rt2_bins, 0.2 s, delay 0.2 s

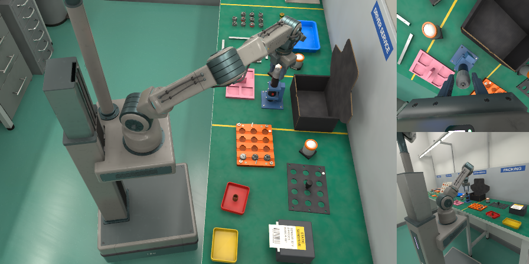R 619 160 172, -1 0 -100, 49 -87 -1, 42. Base. Camera 151 -828 1229, 9 57 -82, 99 -14 0

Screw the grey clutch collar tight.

0 128 128 128 128 128 129 255 128 128 128
